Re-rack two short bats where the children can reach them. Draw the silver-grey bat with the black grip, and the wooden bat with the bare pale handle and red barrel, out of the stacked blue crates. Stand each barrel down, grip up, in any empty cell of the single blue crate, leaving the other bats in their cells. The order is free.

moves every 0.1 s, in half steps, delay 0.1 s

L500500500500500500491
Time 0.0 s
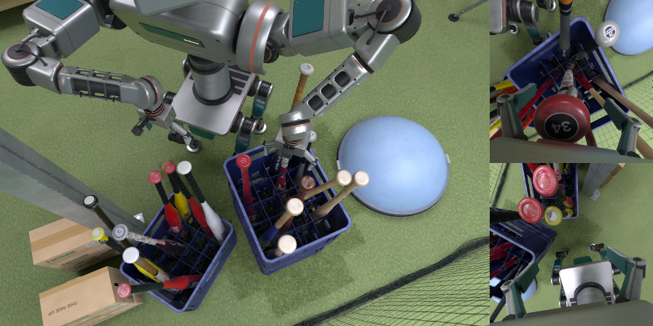C568 R422759385500600500407500537144e340681401 L527767363500600500593500463144e581647400

L498494492501500502500
L494484483504500502465
L488468465507502503500
L479450454510504505460
L469424453511512507465
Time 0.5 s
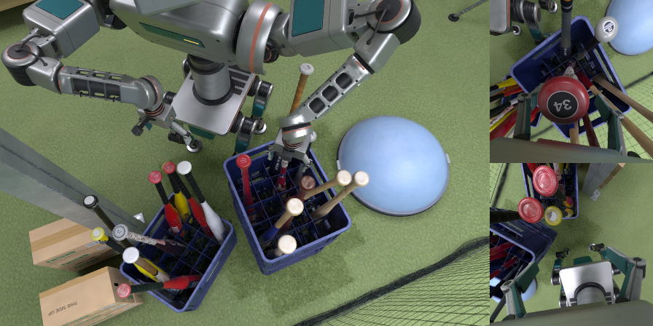C568 R422759385500600500407500537144e340681401 L526763359499600503593502462105e580647399

L459402467511522507500
L459392483508534502500
L466398498503540498500
L480412503500544493500
L493424504496544490500e488476519
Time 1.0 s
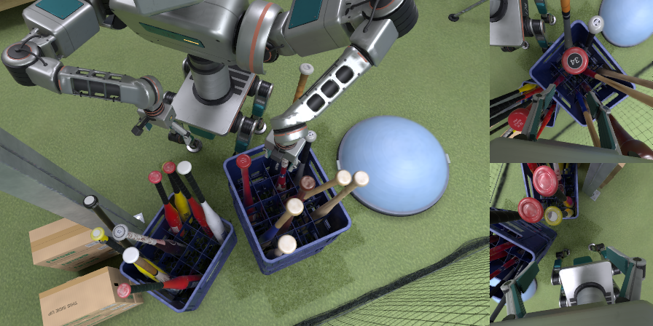C568 R422759385500600500407500537144e341681401 L518742354498600509583507444074e576642399

L504432500495544489500
L512436497496544486500
L517438494496544486500
L521440492498544485500
L526442489499544484500
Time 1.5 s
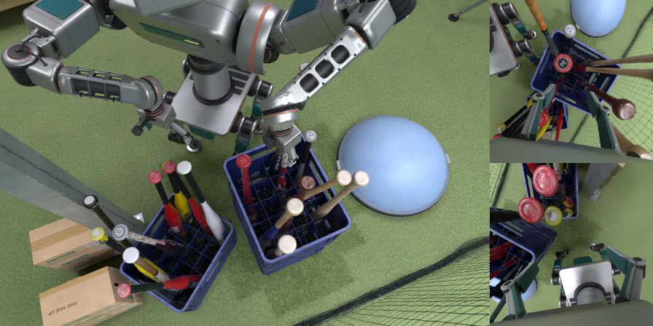C568 R422759385500600500407500537144e340681401 L520727353510599505559498419074e574636403

L530444484501542483500
L531444478504542483500
L535446474504542483500
L542450465506542482500
L549456458507542481500
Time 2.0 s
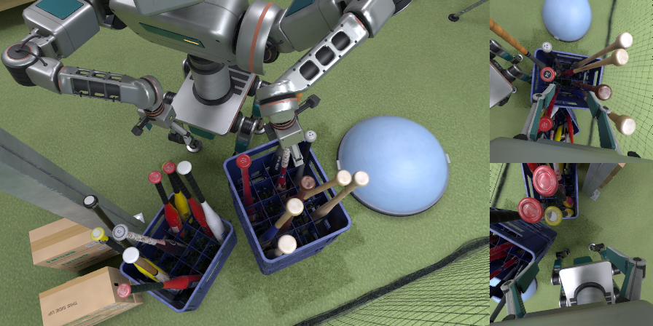C568 R422759385500600500407500537144e340681401 L527715349522597501529494405074e572633406

L555462452512540481500
L559466447515538479500e493506469
L568476442517536478500
L574486441518532475500
L577506446517526478500
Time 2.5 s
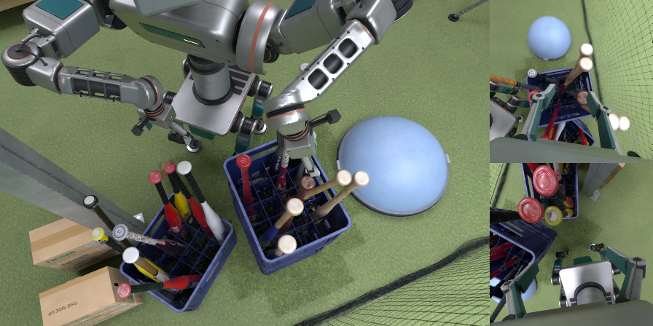C568 R422759385500600500407500537144e340681401 L540707338537593502499502400074e570634401

L574526457514516480500
L562540471510508487500
L547540485505502490500
L526528493
L511514498
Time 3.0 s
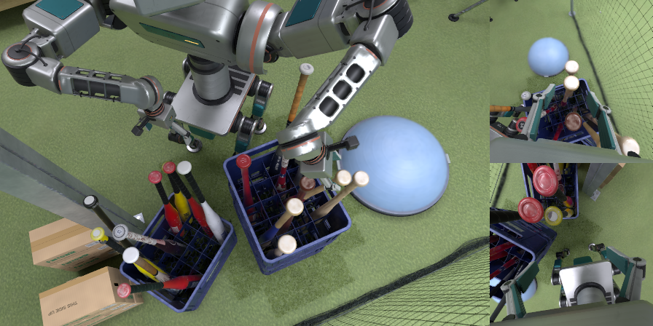C568 R422759385500600500407500537144e340681401 L554713330547588507491513401074e571639393

L503506501
hold
hold
L500502500
L504510500500498500500e507512496
L512522500500496500500
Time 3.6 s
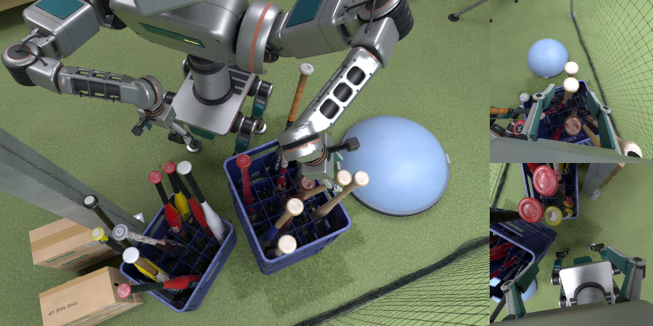C568 R422759385500600500407500537144e340681401 L555714330548588506491512401074e572640393

L518534503502494499500
L523542503502492499500
L524544504502492499500
L524544504502492499500
L522540505502494499500
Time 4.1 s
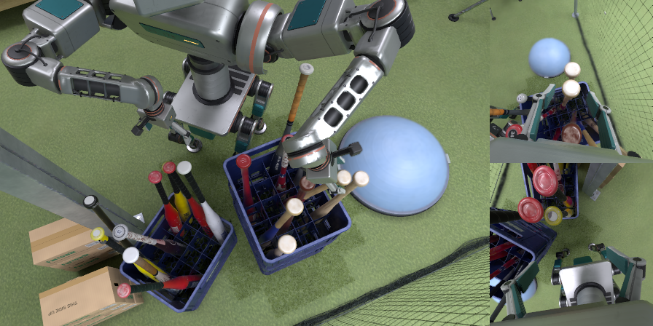C568 R422759385500600500407500537144e340681401 L558721331548587509495513401074e575645392

L518534503500494500500
L515528502500496500500
L513524502500496500500e512520497
L508514502e511516498
Le506508499
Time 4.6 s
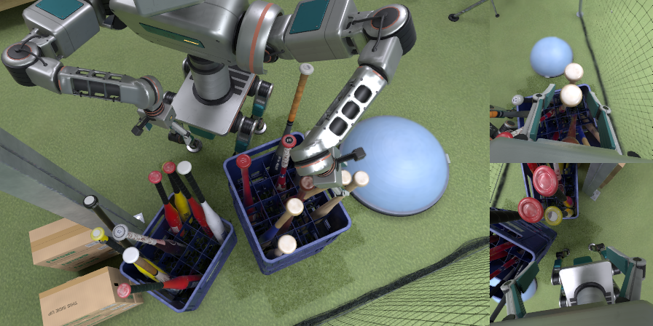C568 R422759385500600500407500537144e340681401 L562729332548587512500514401074e577649391

hold
L500500500500500500460
L500502500500500500460
L500502500500500500460
L500500500500500500460
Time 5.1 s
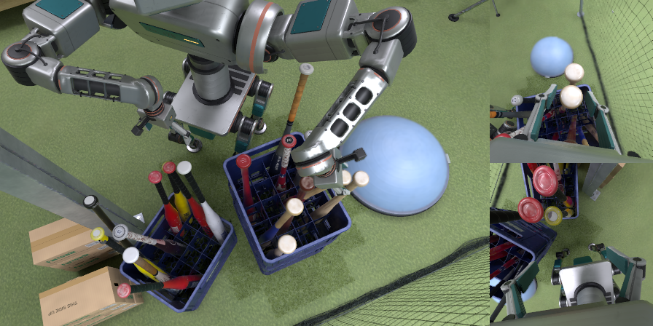C568 R422759385500600500407500537144e340681401 L563730332548587512500514401056e578651390

L500500500500500500490
L500500500500500500490
L500500500500500500490
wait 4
L497488502499502498500
L493476507498504497500
L484462512496506493500
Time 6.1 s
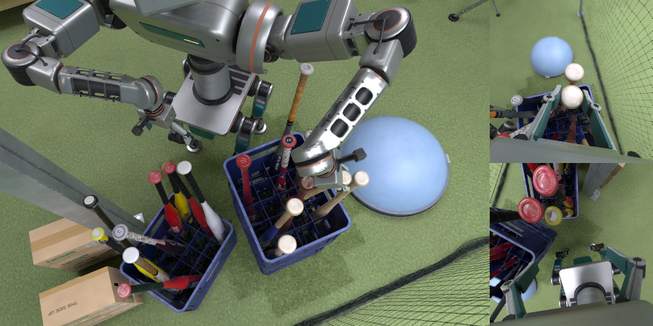C568 R422759385500600500407500537144e340681401 L563730332548587512500514401044e578650391

L474454518495506491500
L462454526492508491500
L453458531492510491500
L444462539492510491500e471456518
L439466542492512491500e466454514
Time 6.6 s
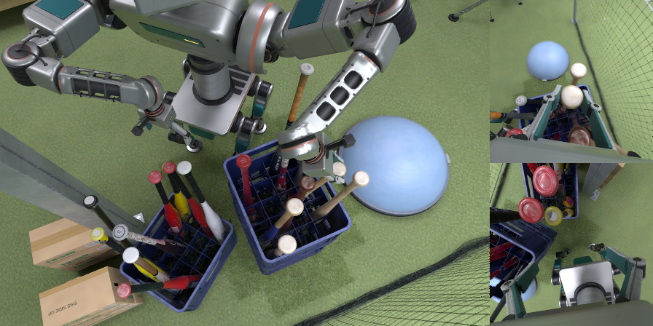C568 R422759385500600500407500537144e341681401 L557722336553584505495509401044e574642394

L434472545491512489500e461452512
L432470546493516488500e452444513
L433462548493518488500
L436452544494522490500e464458522
L453436534496526493500e492478533
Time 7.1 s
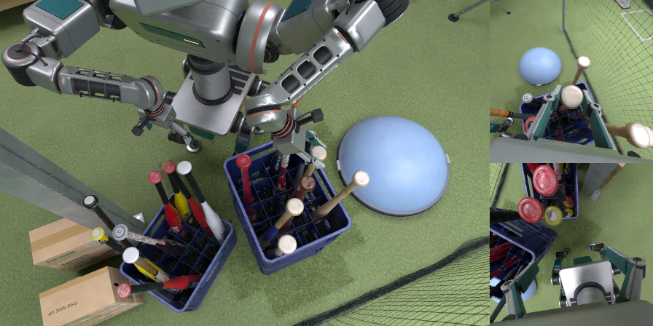C568 R422759385500600500407500537144e341681401 L543715346561579491484501401044e565631398

L469420522497532495500e515492547
L486404508497534499500e533502565
L497394502497536499500e540510569
L500402500496532500500e539514563
L502418499496528500500e527508556
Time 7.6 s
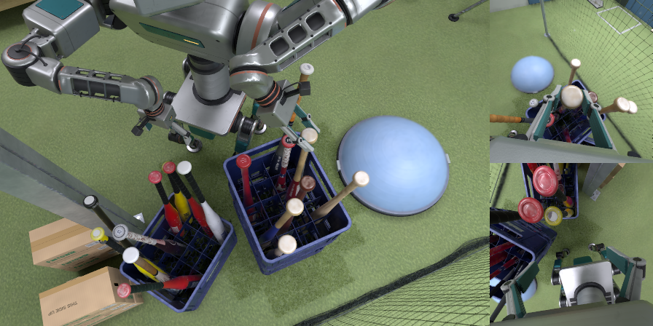C568 R422759385500600500407500537144e340681401 L536697350559577477462501408044e567628408

L500440500497520499500
L498456501497514499500
L498476501
L499488498497504499500
hold
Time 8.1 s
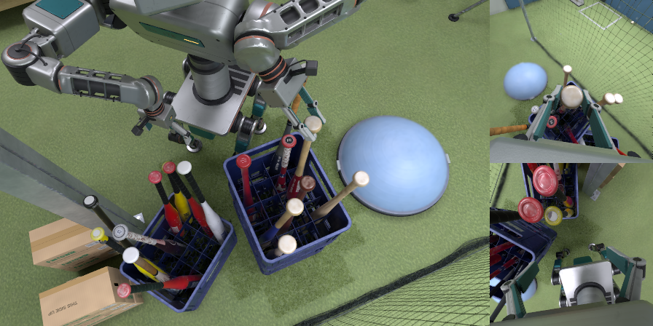C568 R422759385500600500407500537144e340681401 L536684350555577467448500415044e571629417

hold
hold
L493492500503506501500
L486486497503512501500
L474474492501522502500
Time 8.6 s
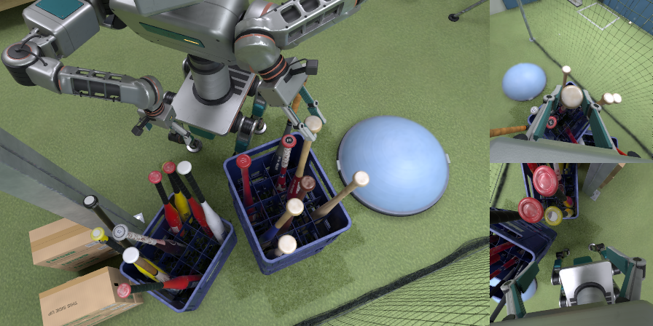C568 R422759385500600500407500537144e340681401 L536684350554577466447500415044e572630417

L464466491498532501500
L456460489498538501500
L450454488498542501500
L448446485498544501500e516522476
L449438482498544501500e514524473
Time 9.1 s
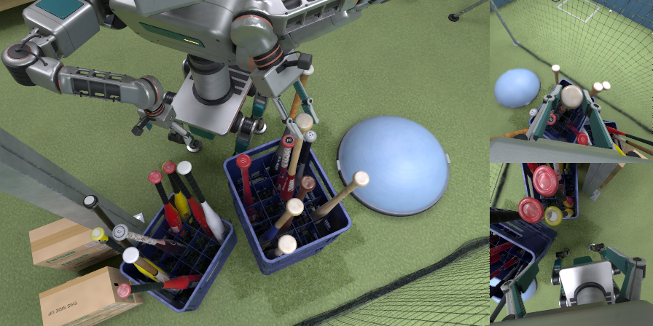C568 R422759385500600500407500537144e340681401 L528677348545578455429501430044e574632415

L452432480498544501500
L455424476498544501500
L455420469498546501500
L454418463497546502500
L450420453497546502500
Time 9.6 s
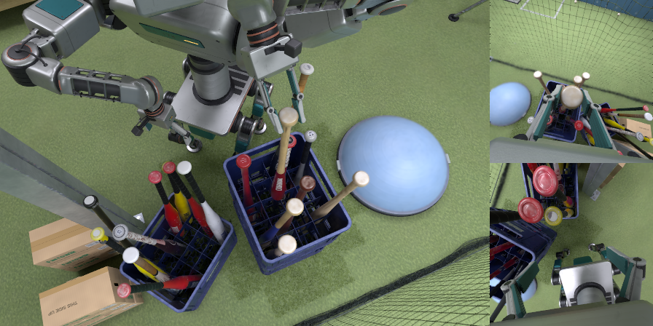C568 R422759385500600500407500537144e340681401 L518662343527578444409501458044e575635409

L443424446497544502500
L434430442498544501500e474502439
L423440439498544501500
L410454441498546501500
L396468442498544501500
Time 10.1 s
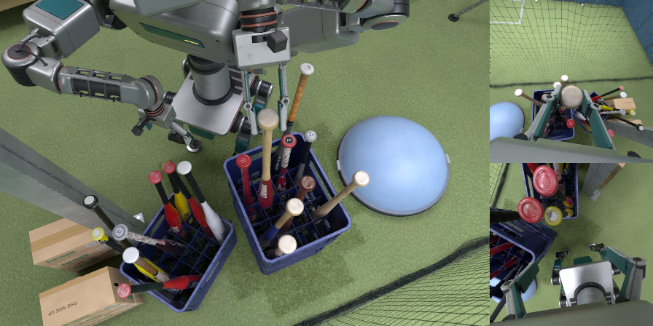C568 R422759385500600500407500537144e340681401 L505646331506578438400501491044e570635397

L386490448498542501500
L382516453498538501500
L389546460498532501500
L397570467498526501500e471526438
L412592474498520501500
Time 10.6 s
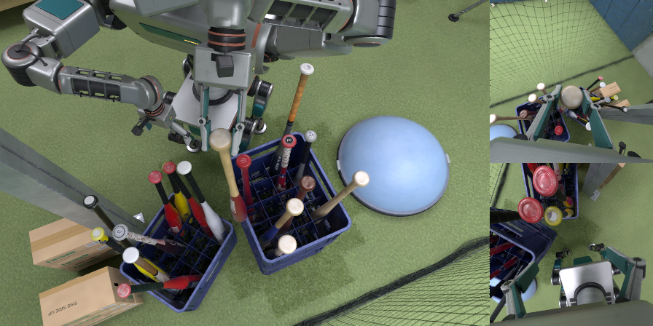C568 R422759385500600500407500537144e340681401 L481646319487578438402500521044e559635384

L422604480500516500500
L433614482500512500500
L439616488500512500500
L444620490500510500500e487538456
L448622492502510499500e485542453
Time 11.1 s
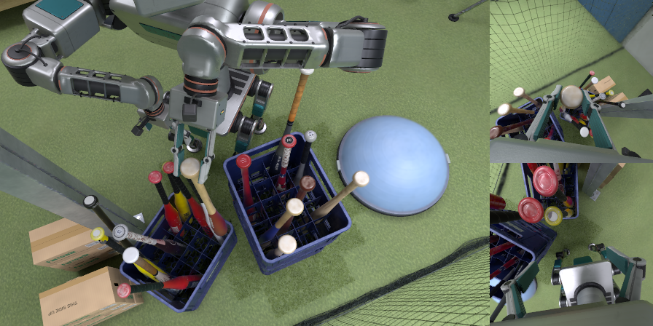C568 R422759385500600500407500537144e340681401 L464668314479577440405500532044e556642373

L453624492502510499500
L453624492502512499500
L454622493500516500500
L454624493500518500500e484552458
L455624495500520500500e484556458
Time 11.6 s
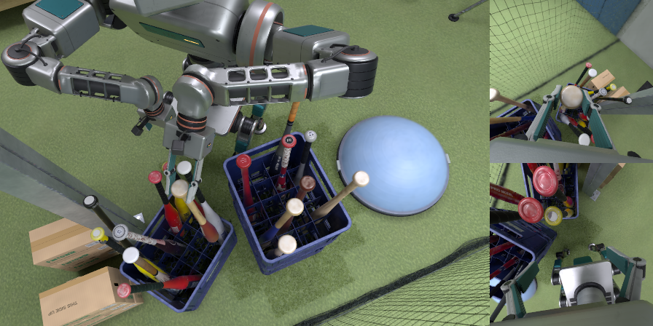C568 R422759385500600500407500537144e340681401 L453695311474577442409500541044e552651363

L453622496500522500500e482562455
L450620495500522500500e478560460
L449620494500524500500e476562461
L449618482500522500500e471566461
L452614471500520500500
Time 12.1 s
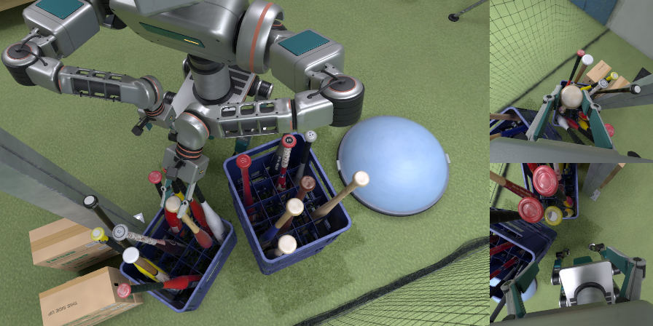C568 R422759385500600500407500537144e340681401 L442723309465577447416500554044e548664354

L460608454500516500500
L471602438500512500500
L487588428500506500500e470530481
L498570428
L507548442
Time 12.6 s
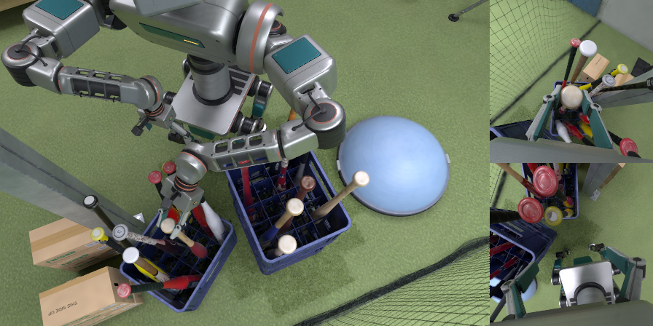C568 R422759385500600500407500537144e340681401 L434747298459577451423500564044e541677347

L507530458499498498500
L507514477
L504504491
hold
hold
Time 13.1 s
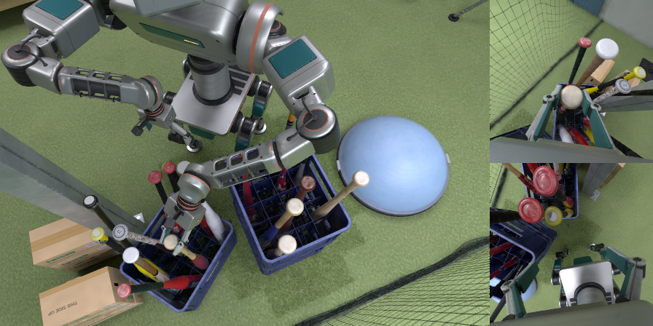C568 R422759385500600500407500537144e340681401 L435754289460577451423500563044e538679345

hold
L500494500
R501508502e503488498 L501492502
R501520502502500499500e506482494 Le507508496
R501528502e505482490 L500496500e509518492
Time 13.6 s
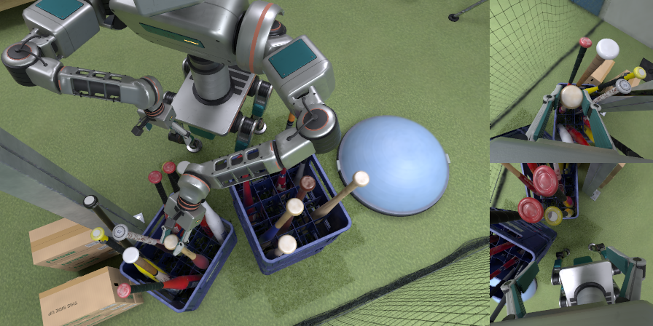C568 R422759385500600500407500537144e341680401 L435754289460578451423500563044e538679345

R500524500e505486490 L500502500e511522491
R499510498498500501500e506480494 Le507516493
Re504478500
hold
hold
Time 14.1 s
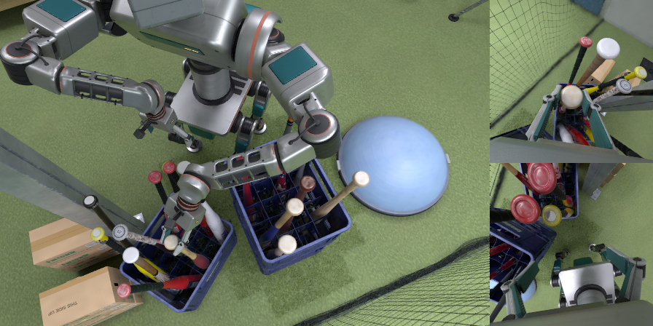C568 R422763385500600500407500537144e342676399 L435754289460578451423500563044e539682344

hold
R500500500
hold
L500504500498498501500
L502518499498494501500
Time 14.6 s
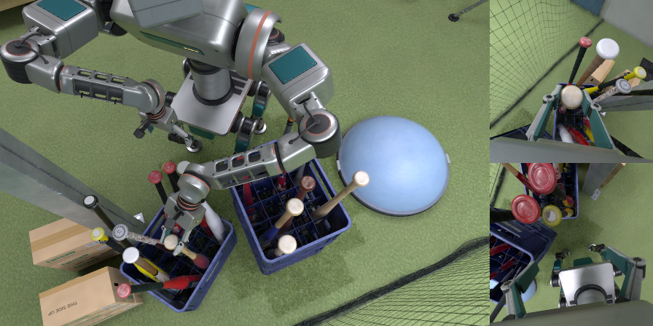C568 R422763385500600500407500537144e342676400 L435754289460578451423500563044e539682344

L502538496501490502500
L501554494503486501500
L502564492503486501500e478532488
L503566489502488499500e481536488
L506566487502492499500e480526491
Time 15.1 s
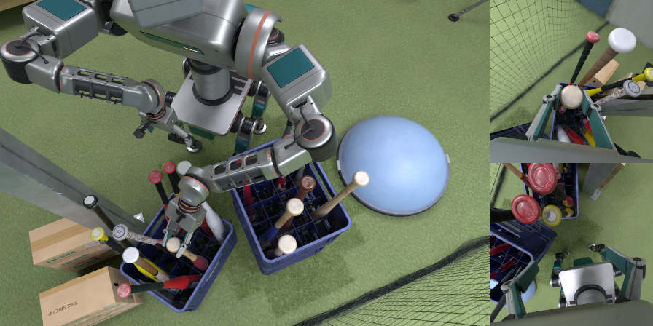C568 R422763385500600500407500537144e342676400 L435763288463577448418499557044e537686342

L505564485503496501500e476512491
L506564482506500501500
L508564479504504500500
L508564474504508500500
L508560474503510501500
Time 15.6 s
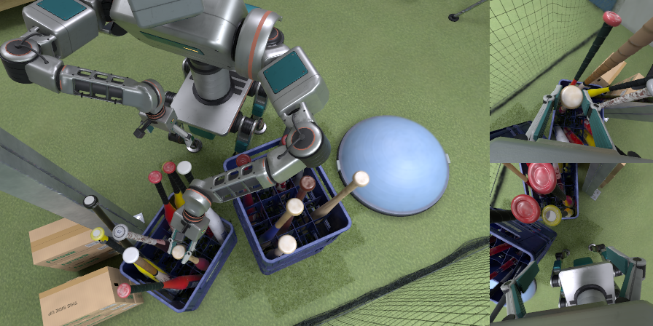C568 R422763385500600500407500537144e342676400 L436779284464578450417497555044e533692340

L506560475504512502500e493534497
L507562477506516501500e492534498
L508564479506518501500
L506562482503520501500
L503556486501516502500
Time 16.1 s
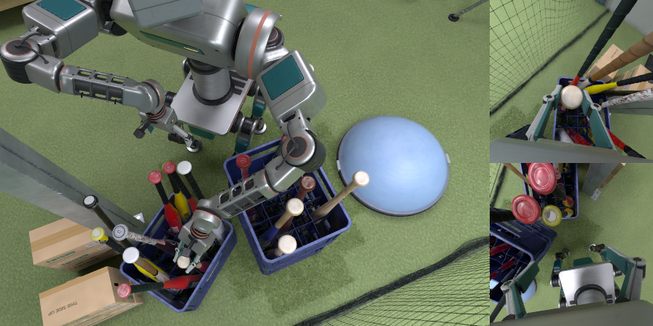C568 R422763385500600500407500537144e342675400 L438793278458580457423494563044e531699339

L501546490500514500500
L503528493
L502510499
hold
hold
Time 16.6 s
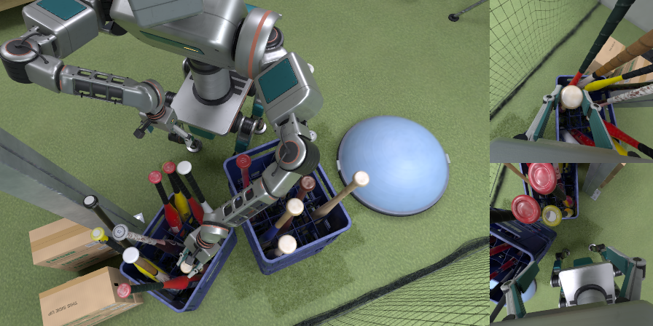C568 R422763385500600500407500537144e342675400 L438802276454579461429493570044e527702339

hold
L501500502500500500529
L500502500
hold
hold
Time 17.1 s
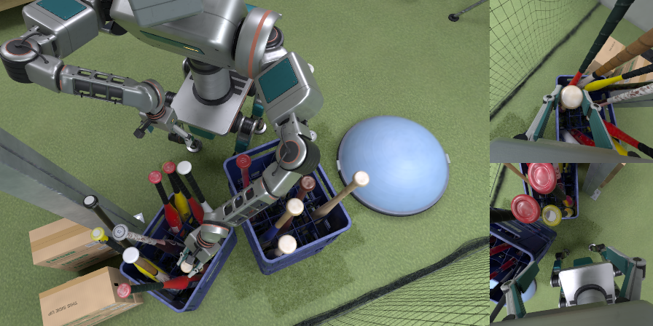C568 R422763385500600500407500537144e342675400 L438802276454579461429493570045e527702339

L500500500
hold
hold
L504494502
L510486508501502502500
L518472515
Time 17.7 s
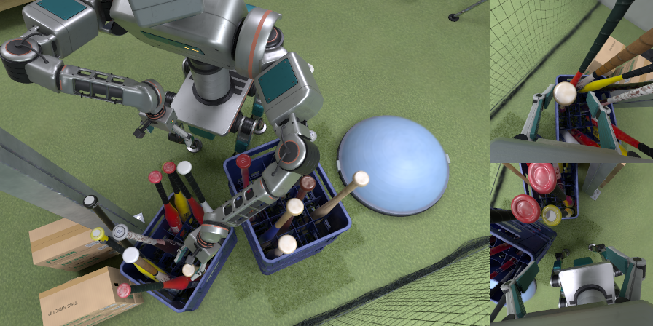C568 R422763385500600500407500537144e342676400 L438802276454580461429493570074e527702339

L527458521e544474511
L529450524502498499500e548466513
L530448526502494499500e541458513
L524454523502492499500e530458510
L519466519e525466510
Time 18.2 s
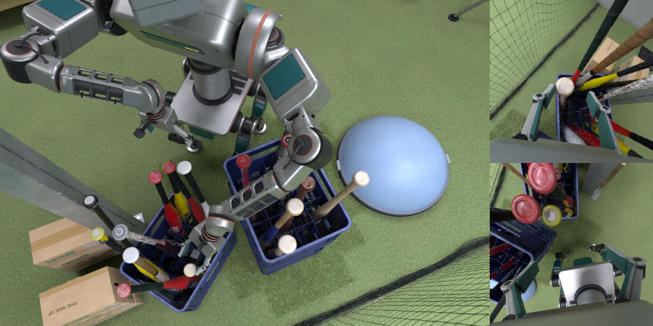C568 R422763385500600500407500537144e342676400 L444794281453580461429492570074e536696341

L513480513500496500500
L506490506
hold
hold
hold
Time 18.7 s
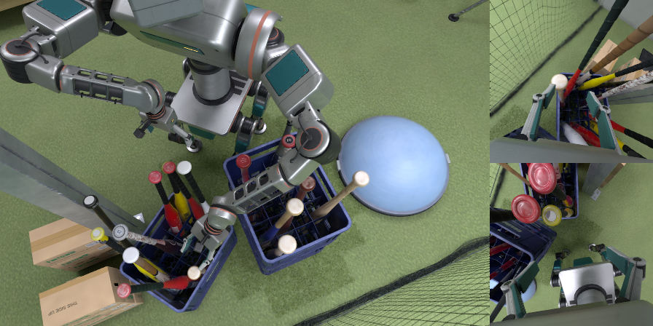C568 R422763385500600500407500537144e342676400 L446789283455580460426492567074e540692342

L500498500
L506488506502496499500
L512476512505492497495
L522456524509486495500
L530438533510480494490
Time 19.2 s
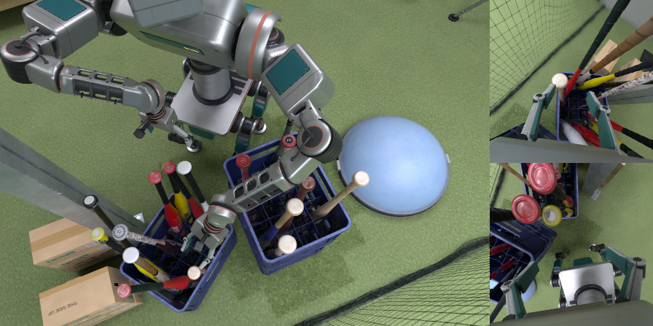C568 R422763385500600500407500537144e342676400 L447787285457581460424492565069e540691343

L543422544513474494500e539444525
L555410551515468493495e546438533
L568404557516462492500e553438540
L573400558516460492500
L579404560517458494500
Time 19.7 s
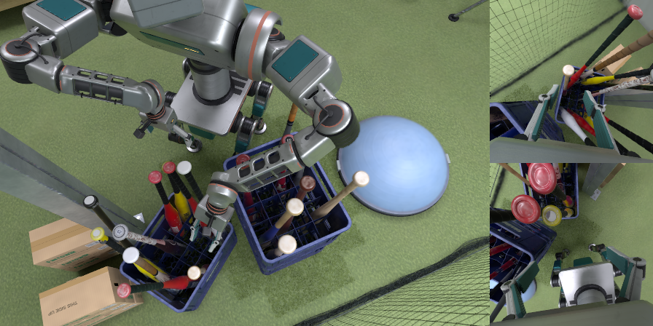C568 R422763385500600500407500537144e342676400 L458768295469586459412490545058e549679349

L582408560516458495500
L584412561514456496500
L585410563514456496500
L587414562511454495500e554464561
L587418562511454495500
